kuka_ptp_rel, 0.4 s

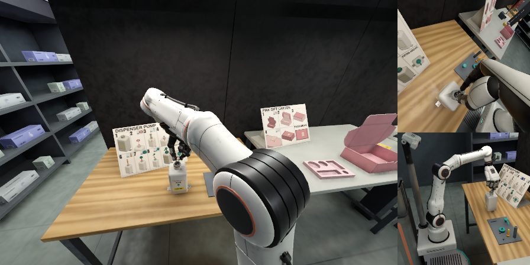R joints -27 9 82 -61 115 64, 550 168 958, -6 23 -97, 24 -94 -24, 3, tips 22 49 176, 22 82 178, 10 64 89, -14 60 80, -31 59 73. Torso joints 280. Base. Camera 31 144 1374, 87 -13 -48, -14 -99 0

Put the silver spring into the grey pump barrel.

PTP_REL {A1 0.36, A2 -0.16, A3 0.49, A4 0.32, A5 -0.64, A6 0.13}
GRIP(0.0)
